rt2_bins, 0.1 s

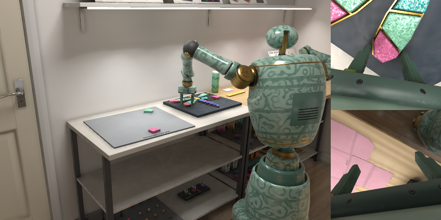R 399 -401 152, 0 0 -100, -87 49 0, 110. L 491 403 40, -1 0 -100, -60 -80 0, 58. Base. Camera -1265 1078 638, 91 -27 -32, -29 -96 0

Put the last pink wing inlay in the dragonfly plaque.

0 128 128 128 128 128 128 0 128 128 133 128 128 128 120 128 128 128
